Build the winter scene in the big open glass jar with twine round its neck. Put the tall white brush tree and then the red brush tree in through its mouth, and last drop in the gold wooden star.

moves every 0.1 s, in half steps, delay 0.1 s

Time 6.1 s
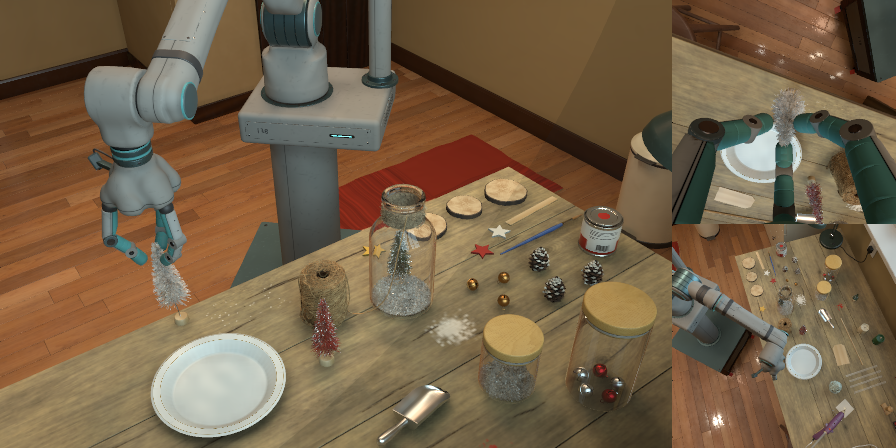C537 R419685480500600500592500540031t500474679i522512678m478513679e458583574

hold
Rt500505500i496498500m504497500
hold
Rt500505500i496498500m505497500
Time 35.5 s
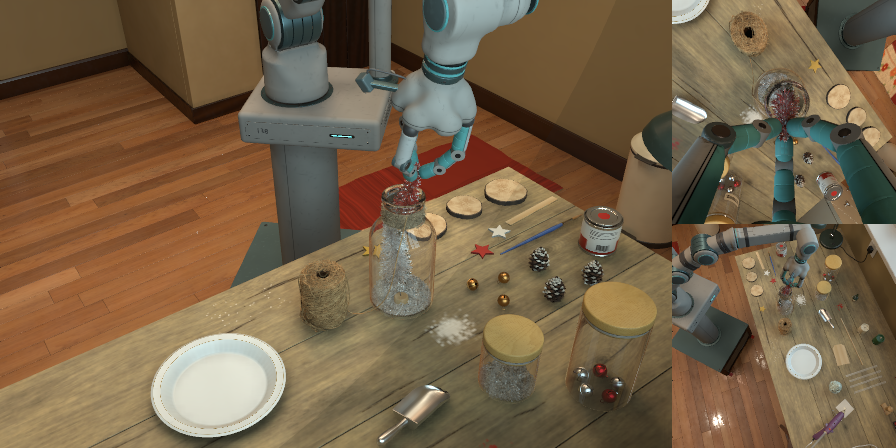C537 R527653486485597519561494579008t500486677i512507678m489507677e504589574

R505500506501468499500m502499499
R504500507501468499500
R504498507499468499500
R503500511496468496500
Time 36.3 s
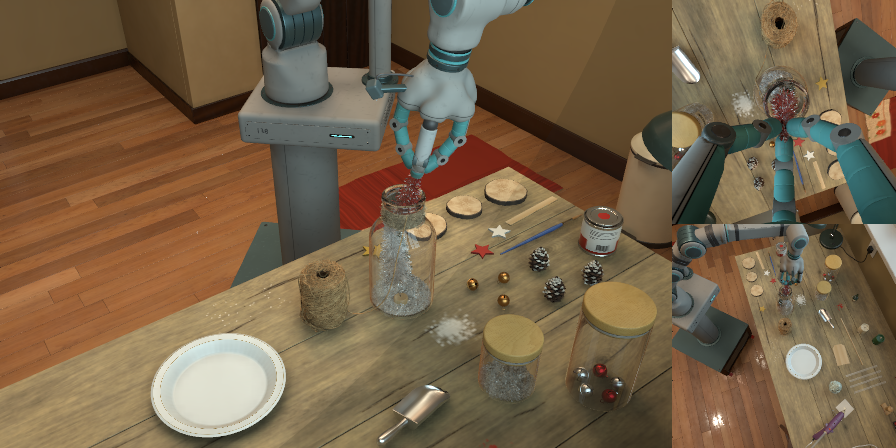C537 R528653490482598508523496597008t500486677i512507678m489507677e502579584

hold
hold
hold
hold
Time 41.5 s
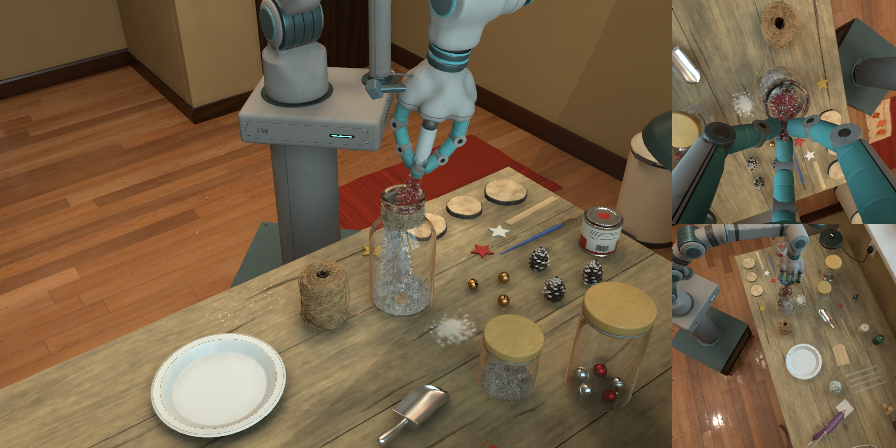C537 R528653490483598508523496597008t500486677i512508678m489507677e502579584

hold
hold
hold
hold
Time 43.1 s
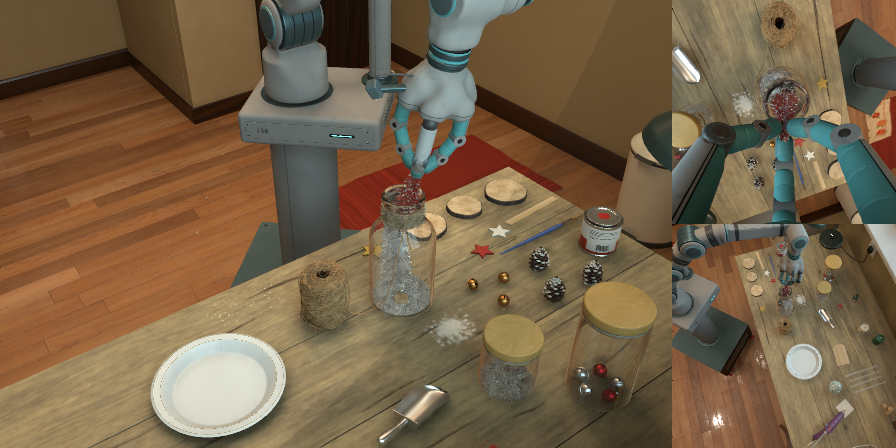C537 R528653490483598508523496597008t500486677i512508678m489507678e502579584

hold
hold
hold
hold
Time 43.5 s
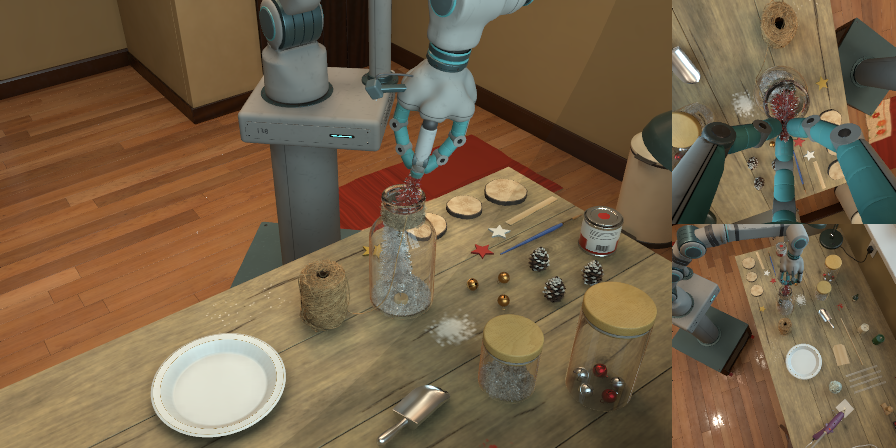C537 R528653490483598508523496597008t500486677i512508678m489507678e502579584

hold
hold
hold
hold
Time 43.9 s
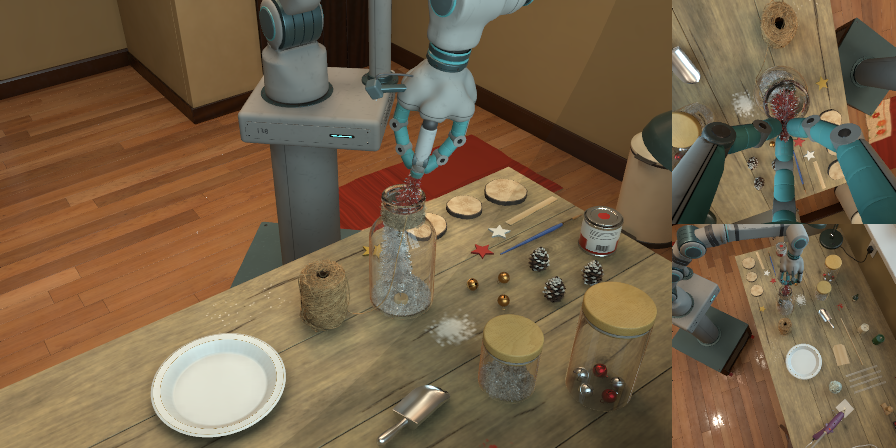C537 R528653490483598508523496597008t500486677i512508678m489507678e502579584

hold
hold
hold
hold
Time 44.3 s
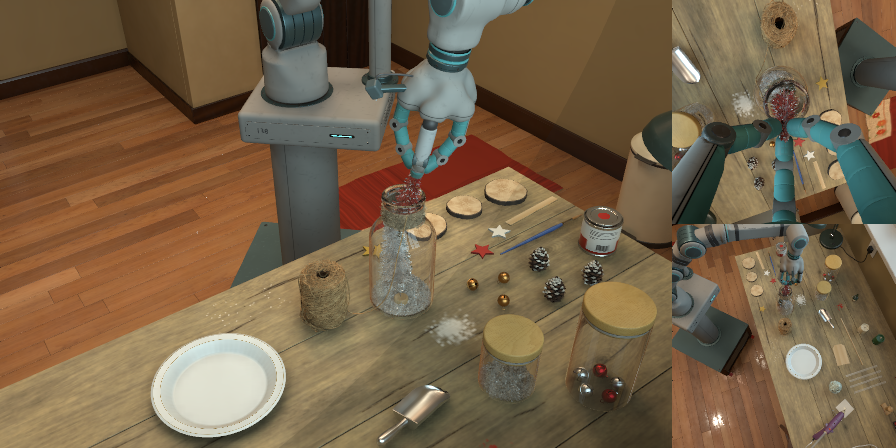C537 R528653490483598508523496597008t500486677i512508678m489507678e502579584

hold
hold
hold
hold
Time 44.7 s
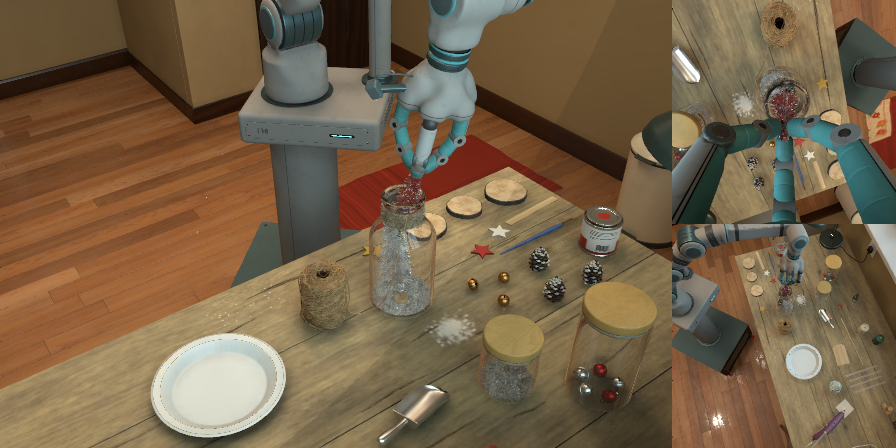C537 R528653490483598508523496597008t500486677i512508678m489507678e502579584

hold
hold
hold
hold
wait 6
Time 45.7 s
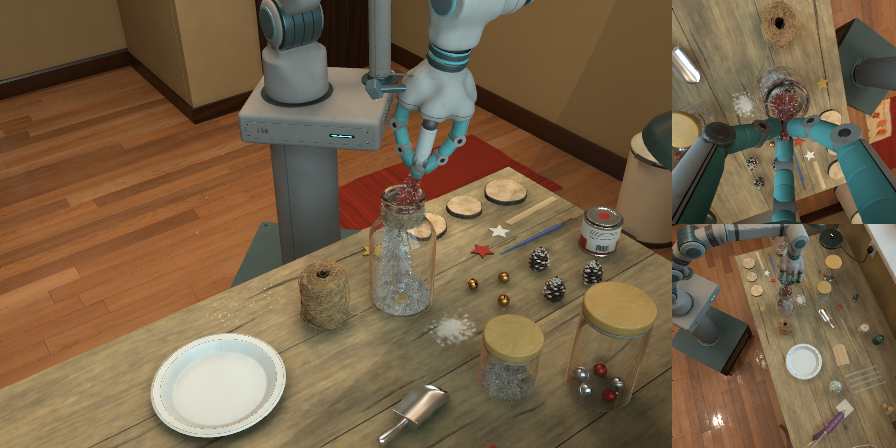C537 R528653490483598508523496597008t500486677i512508678m489507678e502579584

hold
hold
hold
hold
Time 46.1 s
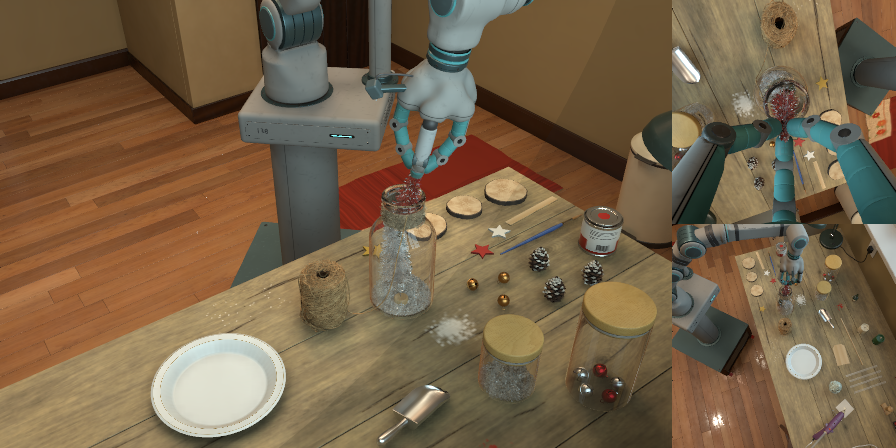C537 R528653490483598508523496597008t500486677i512508678m489507678e502579584

hold
hold
hold
hold
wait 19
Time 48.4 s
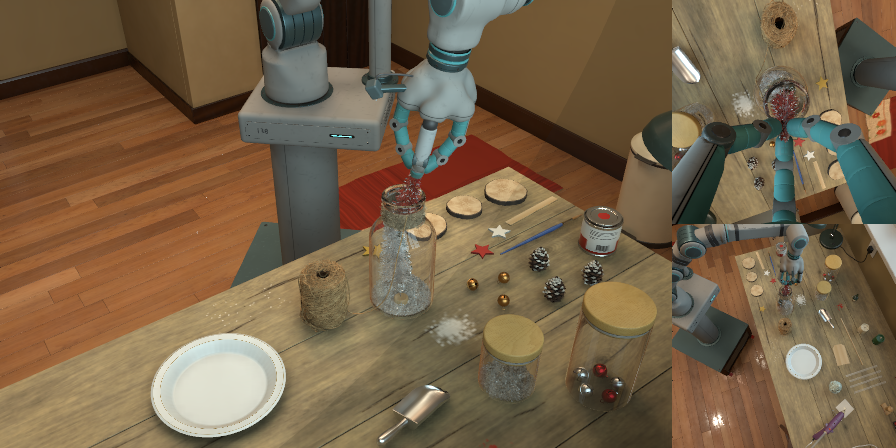C537 R528653490483598508523496597008t500486677i512508678m489507678e502579584

hold
hold
hold
hold
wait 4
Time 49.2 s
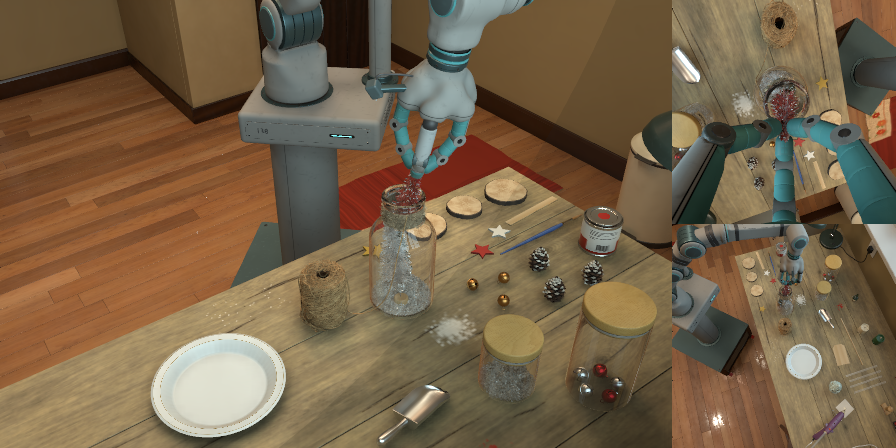C537 R528653490483598508523496597008t500486677i512508678m489507678e502579584

hold
hold
hold
hold
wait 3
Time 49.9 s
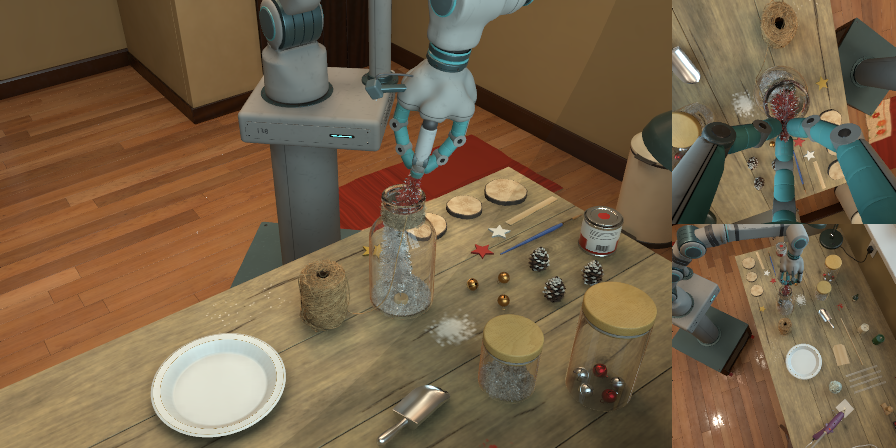C537 R528653490483598508523496597008t500486677i512508678m489507678e502579584

hold
hold
hold
hold
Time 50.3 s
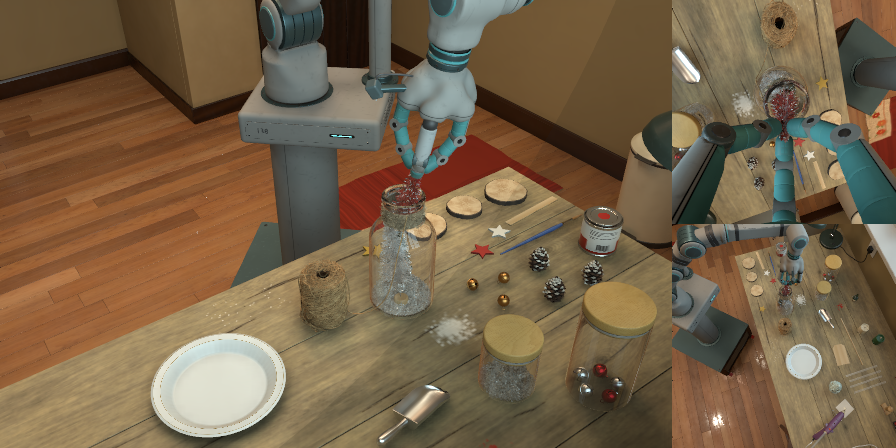C537 R528653490483598508523496597008t500486677i512508678m489507678e502579584

hold
hold
hold
hold
hold
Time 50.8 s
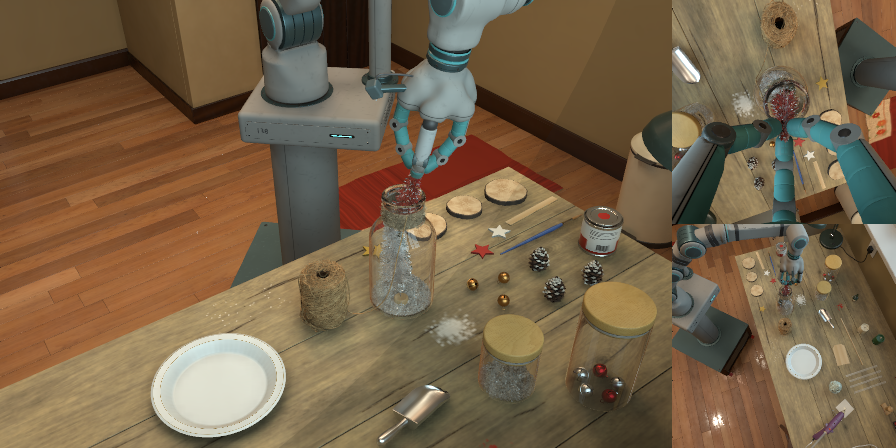C537 R528653490483598508523496597008t500486677i512508678m489507678e502579584

hold
hold
hold
hold
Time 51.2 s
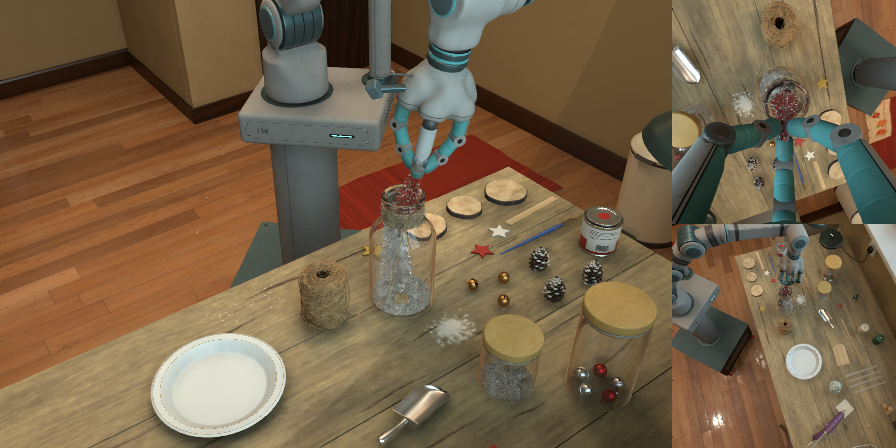C537 R528653490483598508523496597008t500486677i512508678m489507678e502579584

hold
hold
hold
hold
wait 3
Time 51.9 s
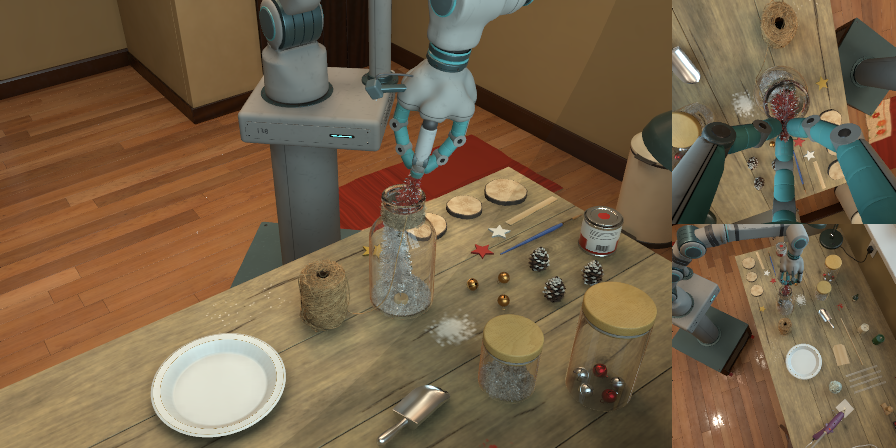C537 R528653490483598508523496597008t500486677i512508678m489507678e502579584

hold
hold
hold
hold
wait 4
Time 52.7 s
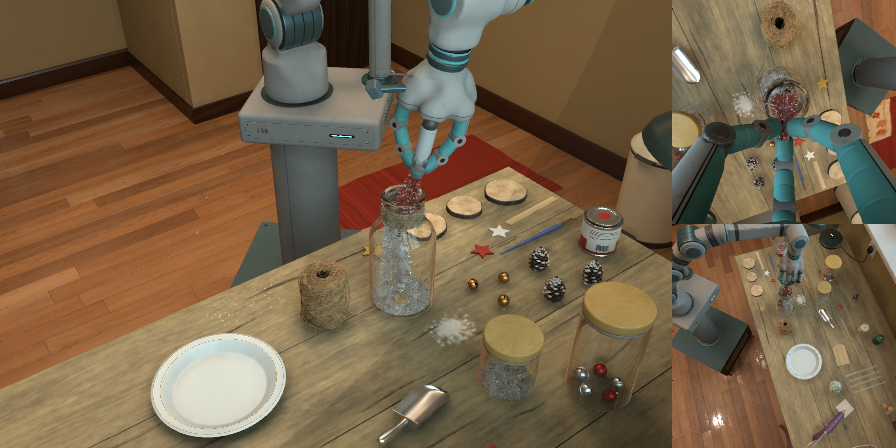C537 R528653490483598508523496597008t500486677i512508678m489507678e502579584

hold
hold
hold
hold
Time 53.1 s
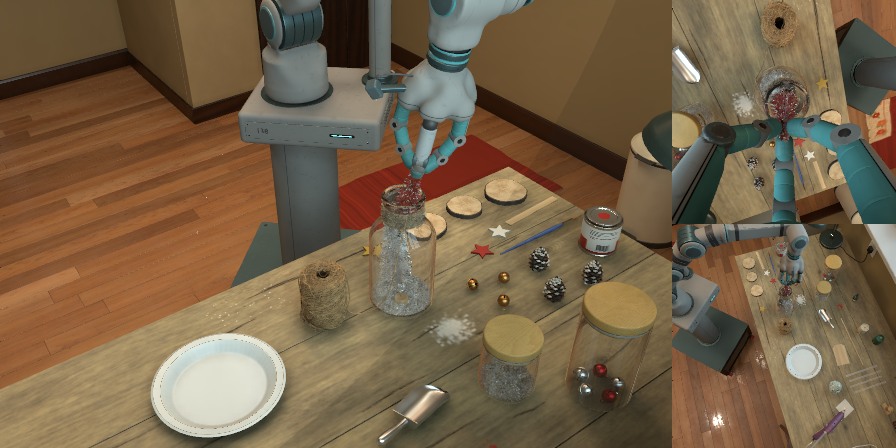C537 R528653490483598508523496597008t500486677i512508678m489507678e502579584

hold
hold
hold
hold
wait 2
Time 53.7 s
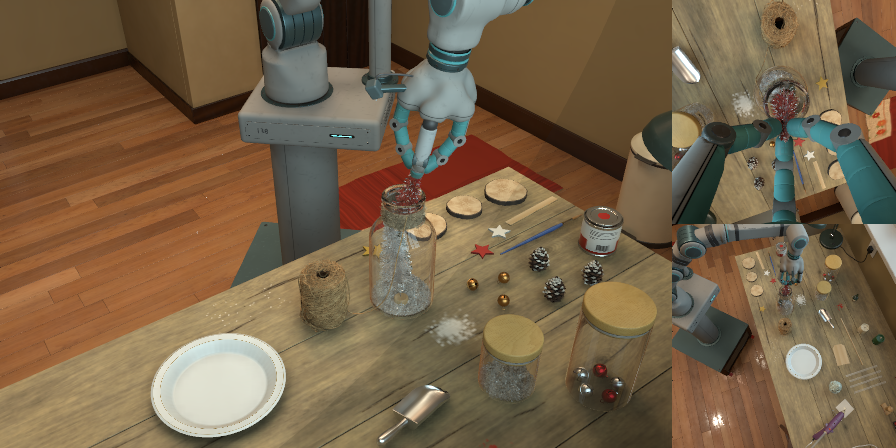C537 R528653490483598508523496597008t500486677i512508678m489507678e502579584

hold
hold
hold
hold
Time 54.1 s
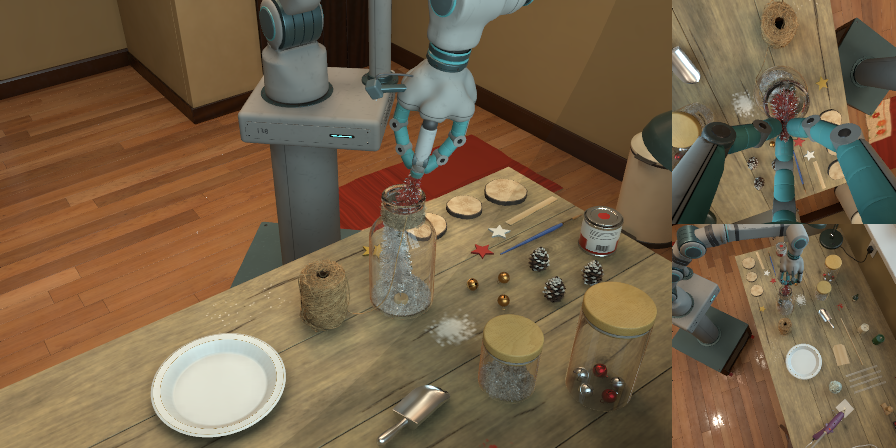C537 R528653490483598508523496597008t500486677i512508678m489507678e502579584

hold
hold
hold
hold
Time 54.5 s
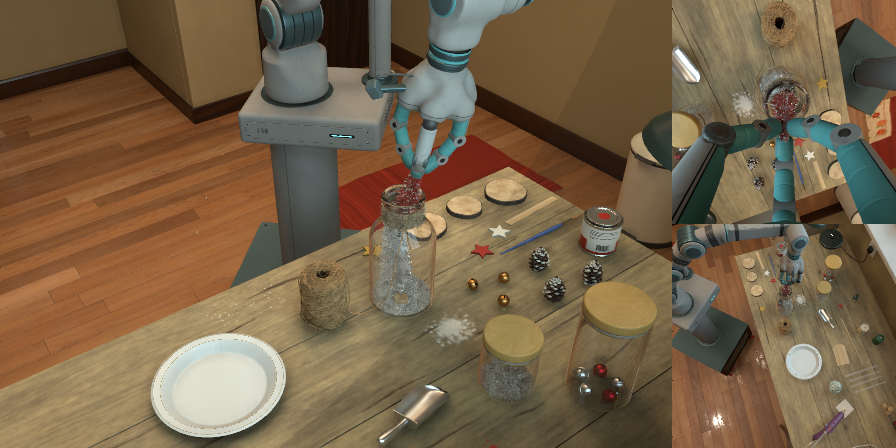C537 R528653490483598508523496597008t500486677i512508678m489507678e502579584

hold
hold
hold
hold
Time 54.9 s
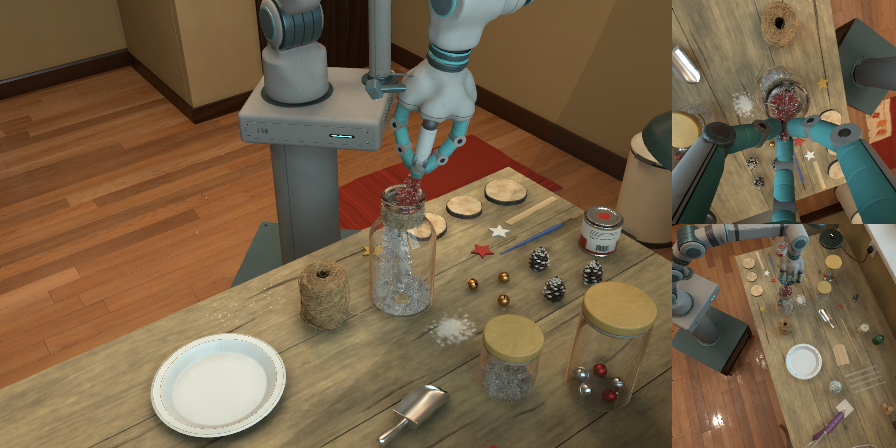C537 R528653490483598508523496597008t500486677i512508678m489507678e502579584

hold
hold
hold
hold
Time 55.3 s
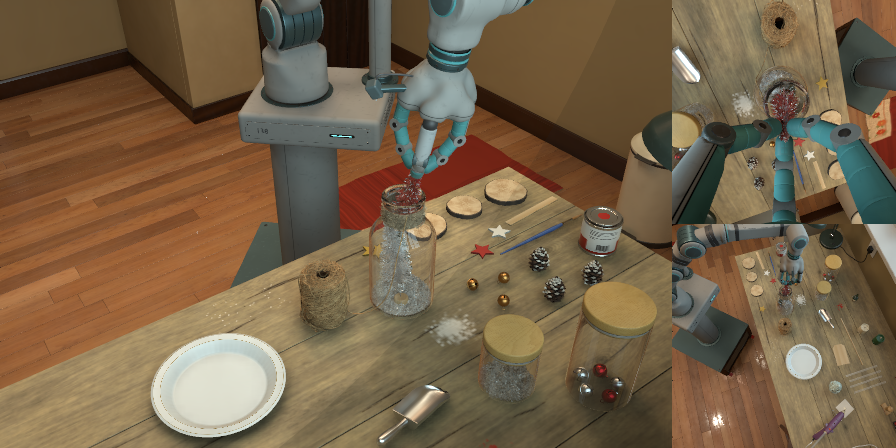C537 R528653490483598508523496597008t500486677i512508678m489507678e502579584

hold
hold
R501506507493498498500i494496496m504497498
R500512514486498497500t500507496i489493493m509494495
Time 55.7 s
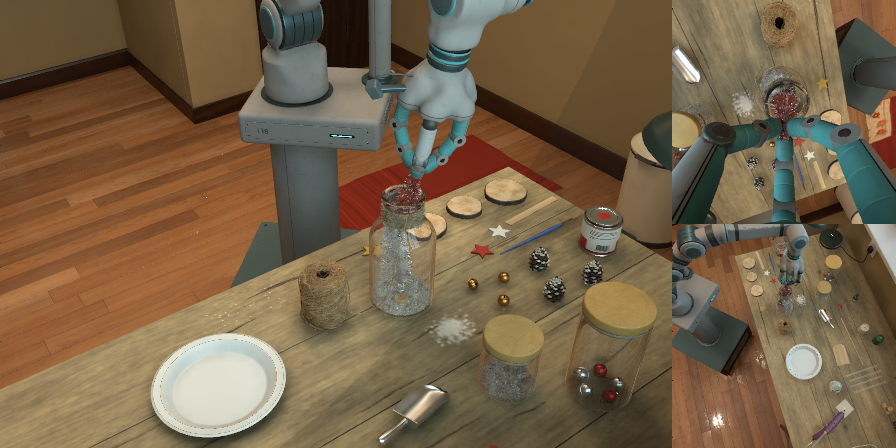C537 R528653490483598508523496597008t500486677i512508678m489507678e502579584

R502510517483498502500t500509494i487492491m511493493
R505510517483498508500i488492492
R505512520481498507500t500509495m510495494
R501508518482498501500
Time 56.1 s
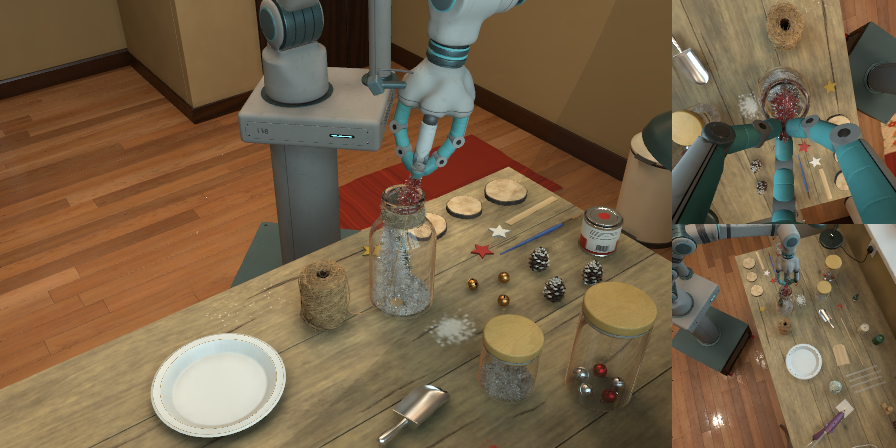C537 R529656492481598496522508597006t500486677i511507677m490506677e500573593

R496504507493498493500
R489498494506500486500
R485496487515502483500
R486494485516500482500
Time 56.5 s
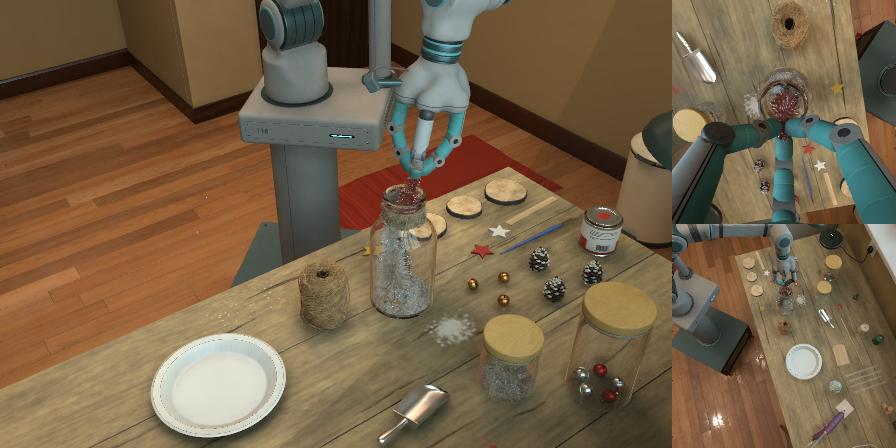C537 R528657494487599493522510597006t500487677i511506677m490506677e496570596

R492496488509500489500
hold
hold
hold
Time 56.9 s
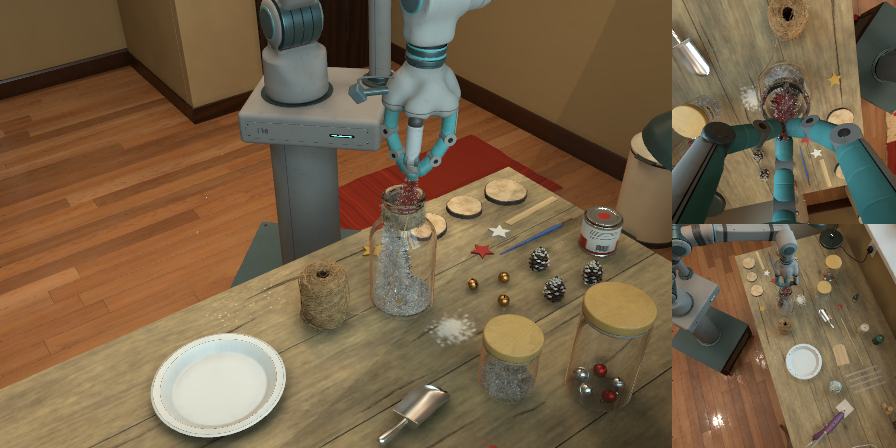C537 R526656492493600498523503597006t500487677i511507677m490506677e496571593

hold
hold
hold
hold
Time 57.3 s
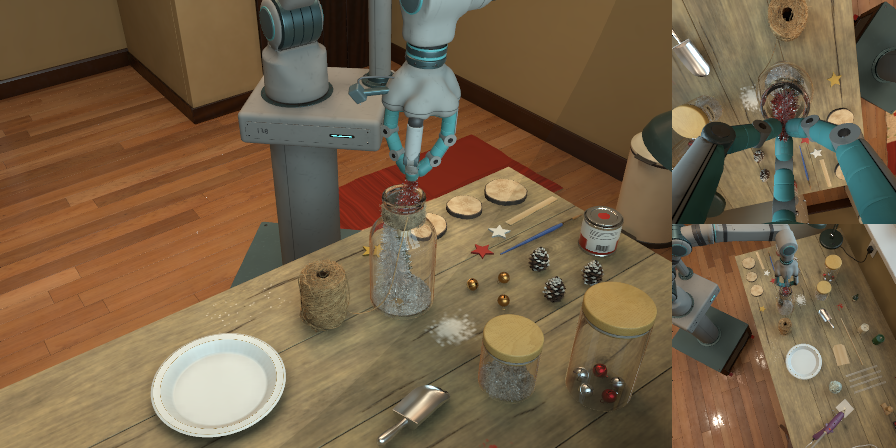C537 R526656492493600498523503597006t500487677i511507677m490506677e496571593

hold
hold
hold
hold
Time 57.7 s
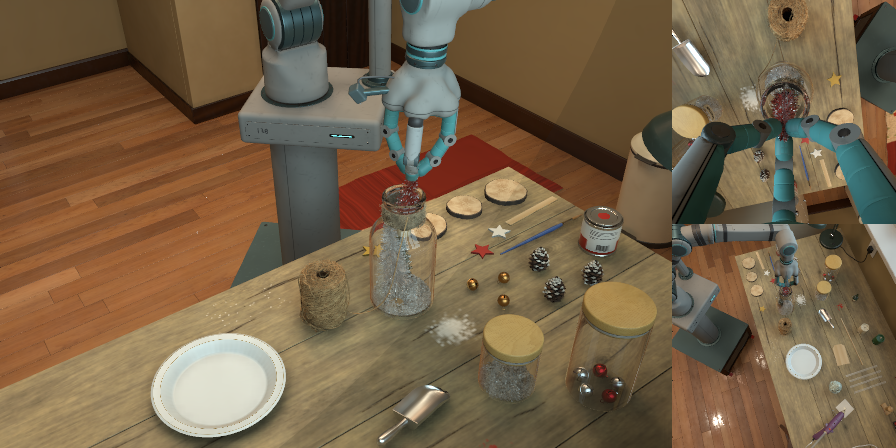C537 R526656492493600498523503597006t500487677i511507677m490506677e496571593

hold
hold
hold
hold
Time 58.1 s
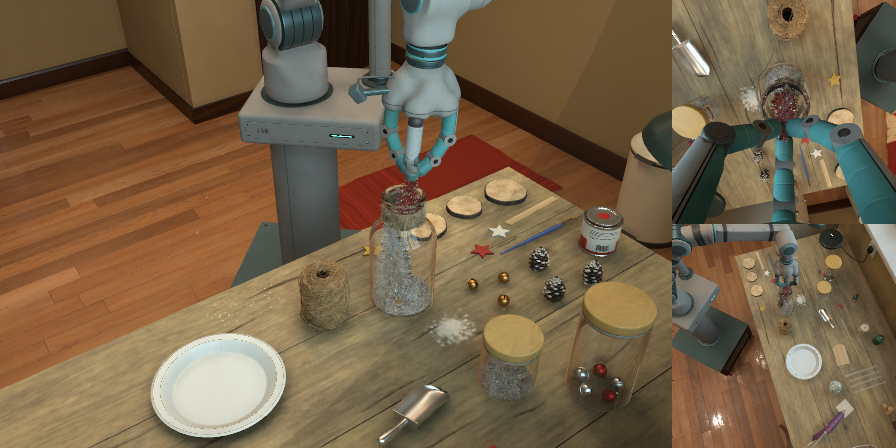C537 R526656492493600498523503597006t500487677i511507677m490506677e496571593

hold
hold
hold
hold
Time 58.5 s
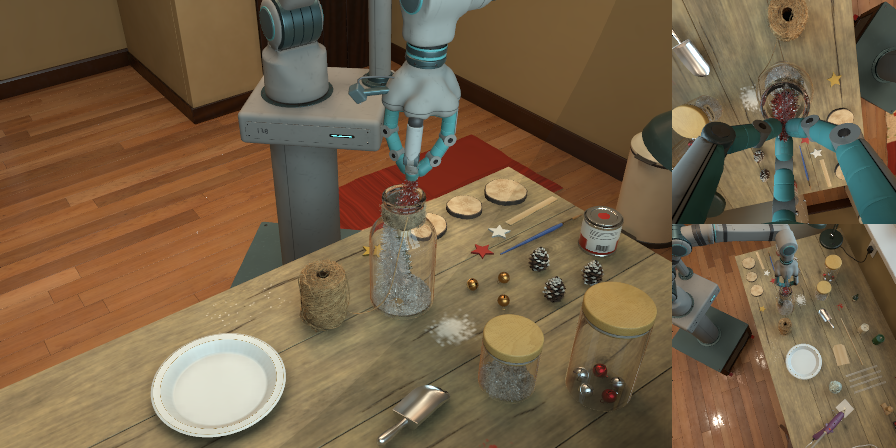C537 R526656492493600498523503597006t500487677i511507677m490506677e496571593

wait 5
Ri488493493m509494494
hold
hold
hold
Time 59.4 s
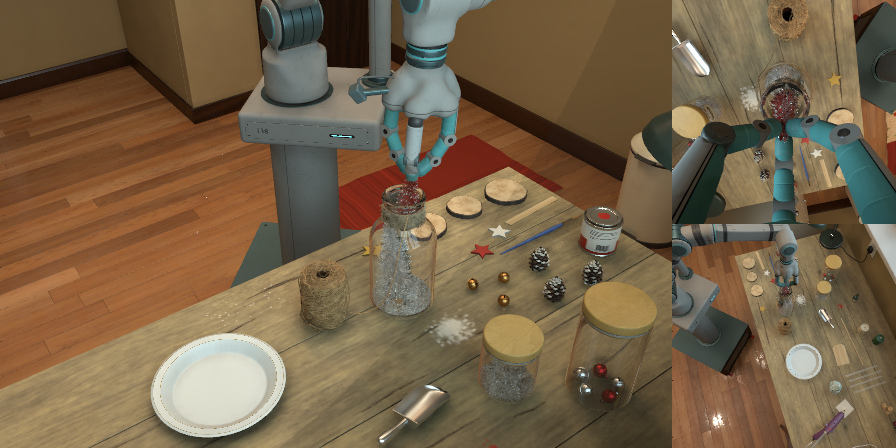C537 R526656492493600498523503597006t500487677i511507677m490506677e496571593

hold
hold
hold
hold
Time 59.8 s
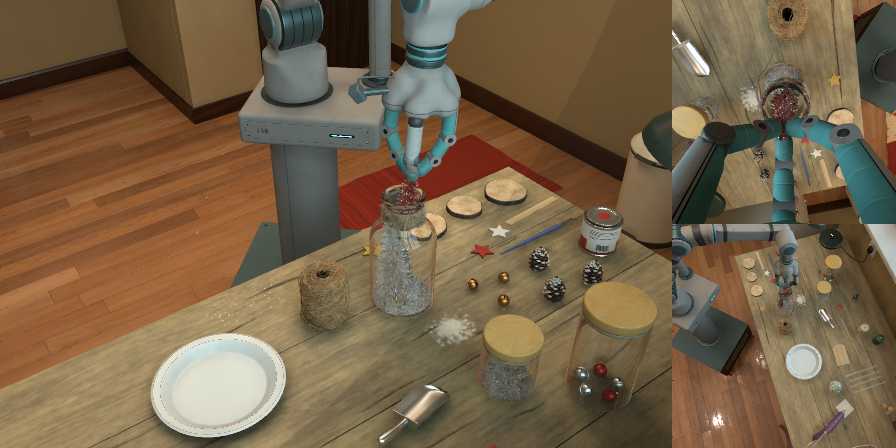C537 R526656492493600498523503597006t500487677i511507677m490506677e496571593

hold
hold
hold
hold
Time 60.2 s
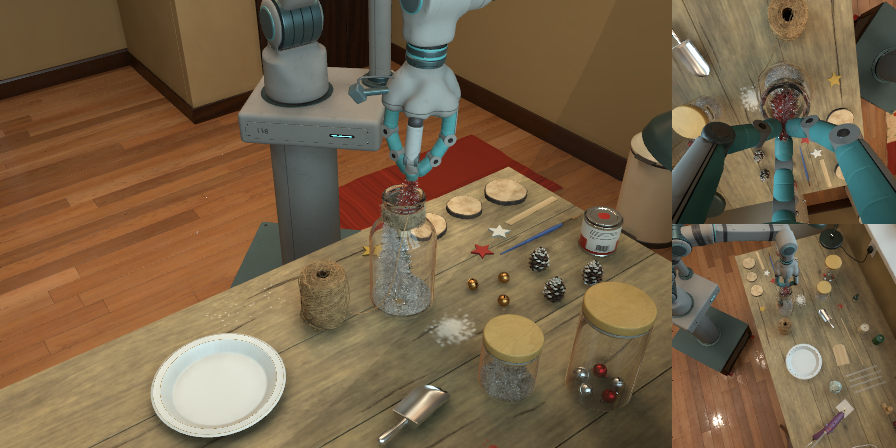C537 R526656492493600498523503597006t500487677i511507677m490506677e496571593

hold
hold
hold
hold
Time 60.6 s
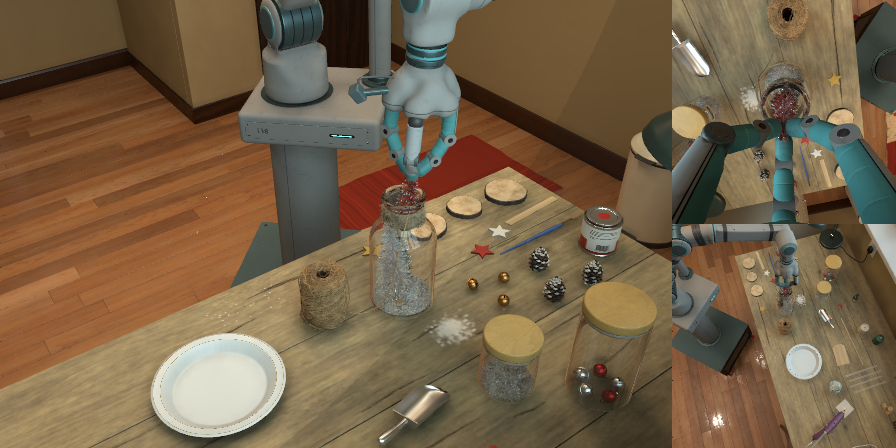C537 R526656492493600498523503597006t500487677i511507677m490506677e496571593

hold
hold
hold
hold
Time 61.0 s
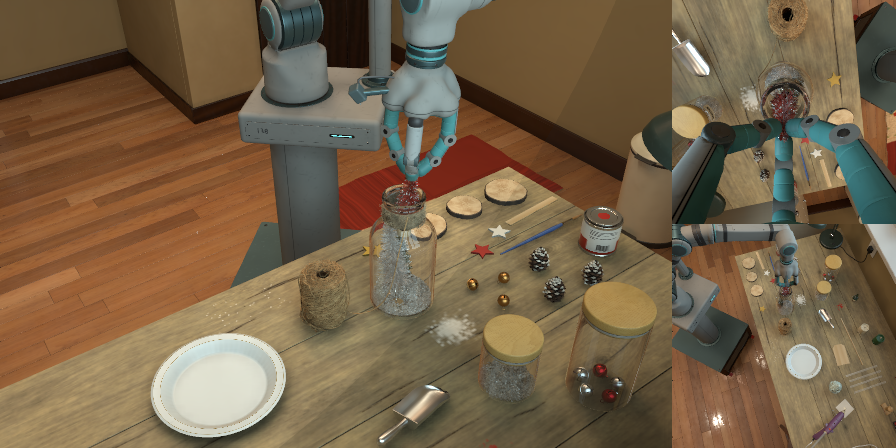C537 R526656492493600498523503597006t500487677i511507677m490506677e496571593

hold
hold
hold
hold
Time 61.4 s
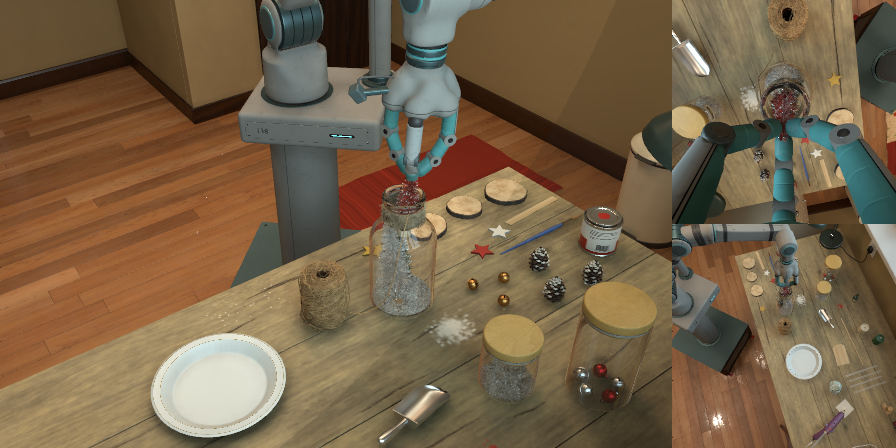C537 R526656492493600498523503597006t500487677i511507677m490506677e496571593

hold
hold
hold
hold
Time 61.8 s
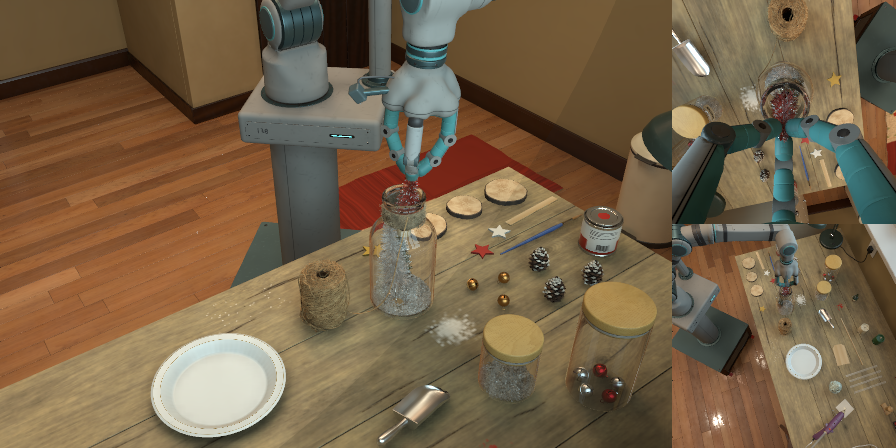C537 R526656492493600498523503597006t500487677i511507677m490506677e496571593

hold
hold
hold
hold
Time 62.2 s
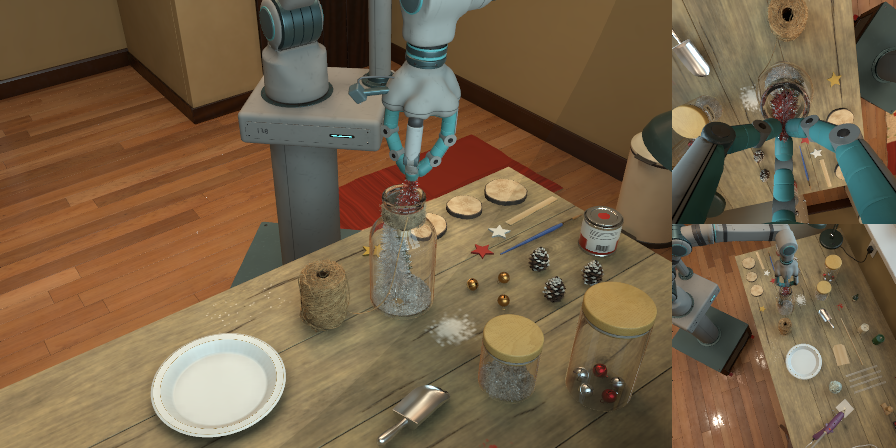C537 R526656492493600498523503597006t500487677i511507677m490506677e496571593

hold
hold
hold
hold
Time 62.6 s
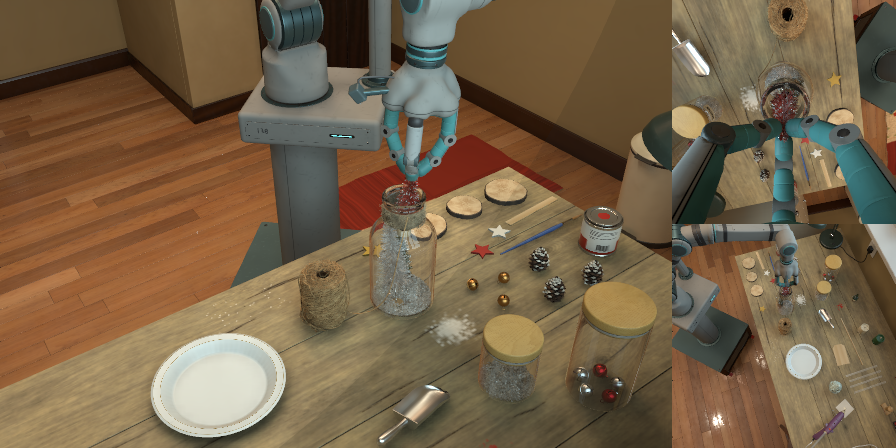C537 R526656492493600498523503597006t500487677i511507677m490506677e496571593

hold
hold
hold
hold
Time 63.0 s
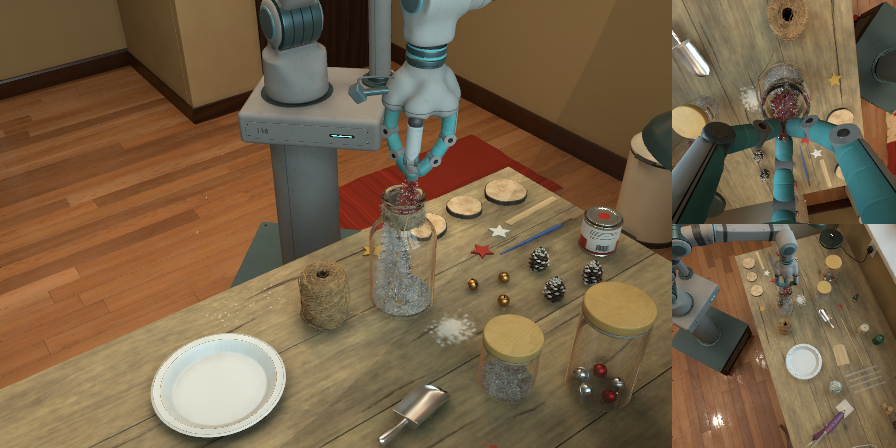C537 R526656492493600498523503597006t500487677i511507677m490506677e496571593

hold
hold
hold
hold
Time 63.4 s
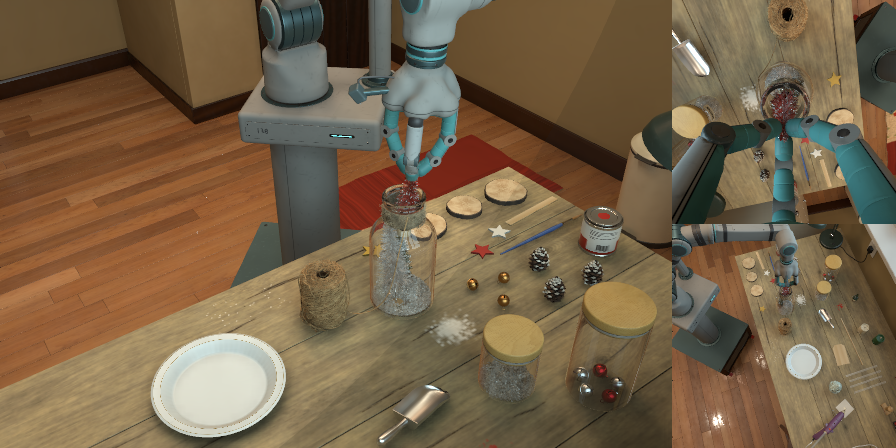C537 R526656492493600498523503597006t500487677i511507677m490506677e496571593

hold
hold
hold
hold
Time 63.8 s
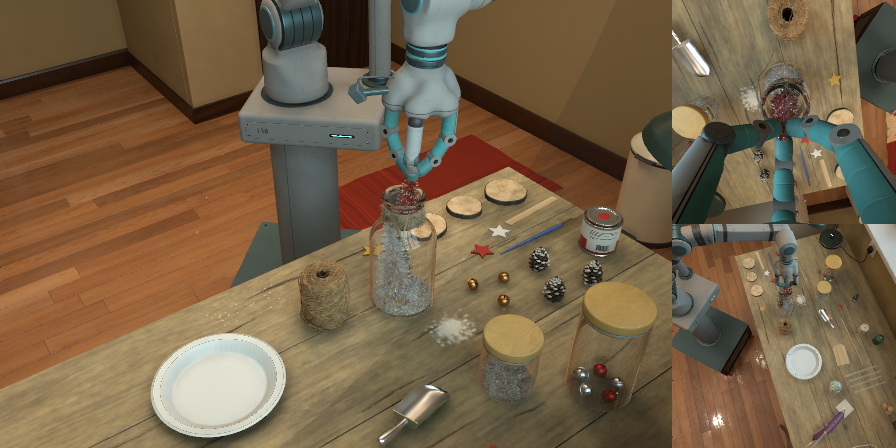C537 R526656492493600498523503597006t500487677i511507677m490506677e496571593

hold
hold
hold
hold
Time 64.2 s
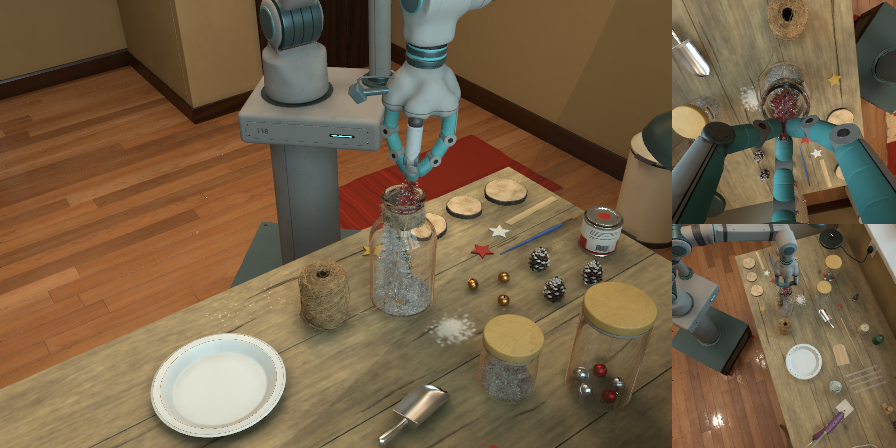C537 R526656492493600498523503597006t500487677i511507677m490506677e496571593

hold
hold
hold
hold
Rt500510495i489492492
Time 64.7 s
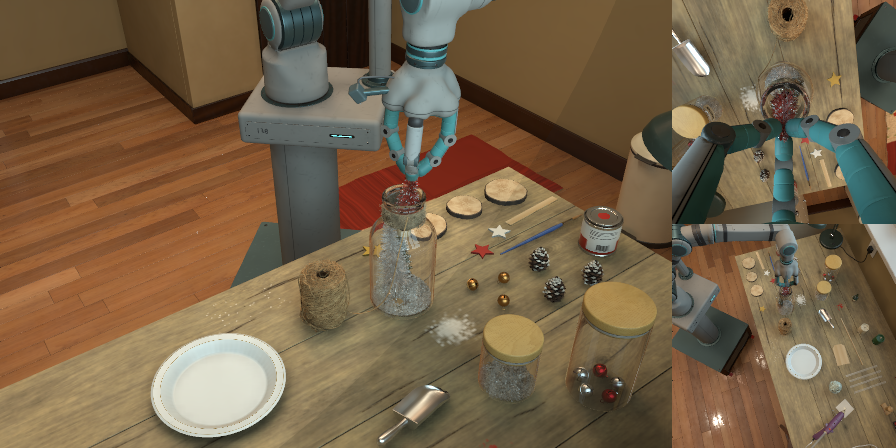C537 R526656492493600498523503597006t500487677i511507677m490506677e496571593

hold
hold
hold
hold
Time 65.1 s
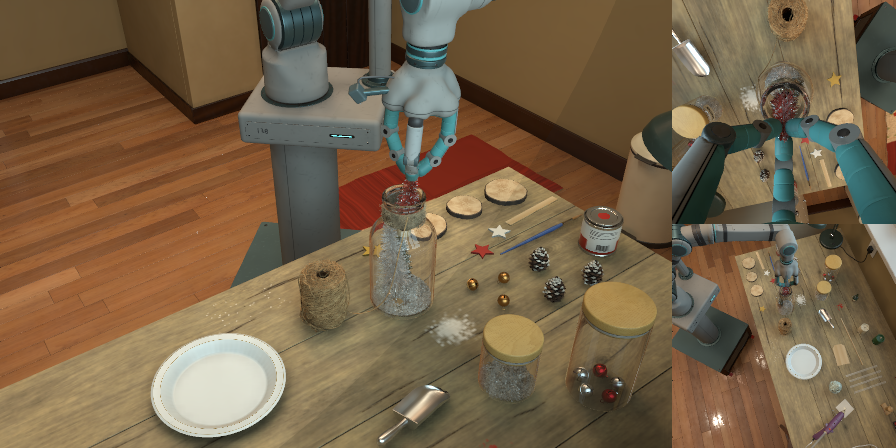C537 R526656492493600498523503597006t500487677i511506677m490506677e496571593

hold
hold
hold
hold
hold
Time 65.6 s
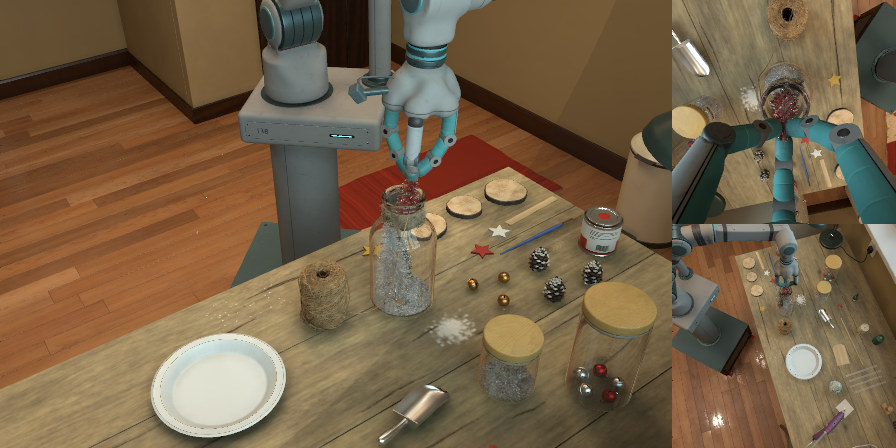C537 R526656492493600498523503597006t500487677i511506677m490506677e496571593

hold
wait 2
R502498490511500503500
R502496479522502506500
R502500476528502509500
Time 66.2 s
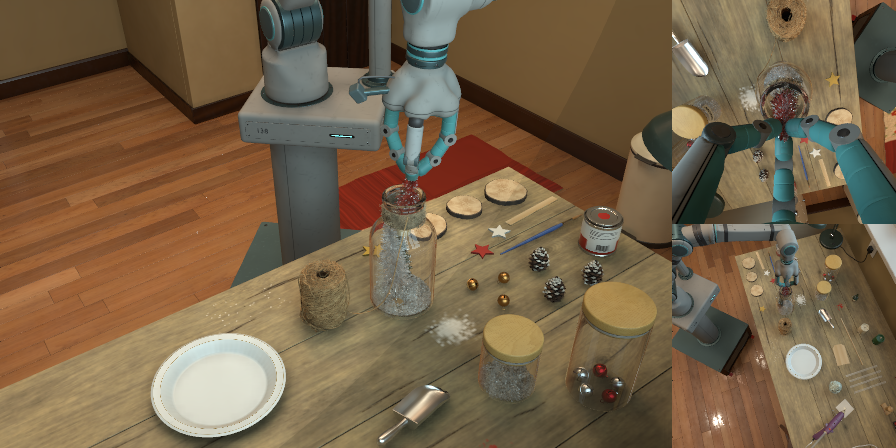C537 R527656491491600504523498597006t500487677i511506677m490506677e499576587

R503500477525500509500
R507502487515492510500
R510500499505482511500
R514500506500474511500
